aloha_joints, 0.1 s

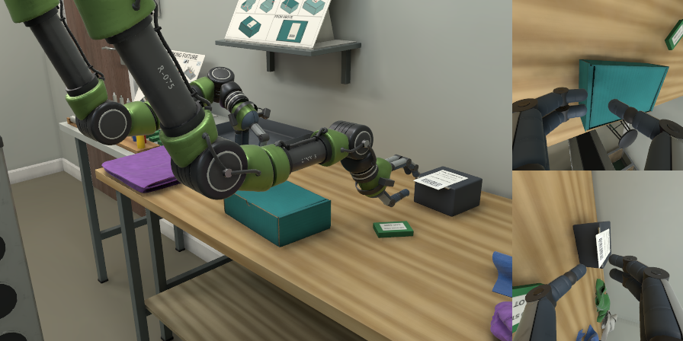R joints -2 18 73 -2 -61 4, 763 -206 99, 94 -2 -34, 34 -1 94, 32, tips 0 -25 145, 12 24 146, -12 24 146. L joints 5 15 87 65 -99 97, 557 111 119, 2 -41 -91, -1 -91 41, 26, tips 0 22 129, 12 -21 131, -12 -21 131. Torso joints 676. Base. Camera -178 -958 575, 53 77 -35, 82 -58 -4
[0.096, 0.256, 1.510, 1.139, -1.736, 1.686, 0.21, 0.000, 0.022, 0.129, 0.012, -0.021, 0.131, -0.012, -0.021, 0.131, -0.041, 0.316, 1.273, -0.040, -1.063, 0.075, 0.26, 0.000, -0.025, 0.145, 0.012, 0.024, 0.146, -0.012, 0.024, 0.146, 0.676, 0.000, 0.000, 0.000]

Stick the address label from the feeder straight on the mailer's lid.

[0.096, 0.257, 1.510, 1.139, -1.736, 1.686, 0.21, 0.000, 0.023, 0.129, 0.012, -0.021, 0.130, -0.012, -0.021, 0.130, -0.040, 0.348, 1.214, -0.041, -1.036, 0.075, 0.25, 0.000, -0.025, 0.145, 0.012, 0.023, 0.146, -0.012, 0.024, 0.146, 0.676, 0.000, 0.000, 0.000]
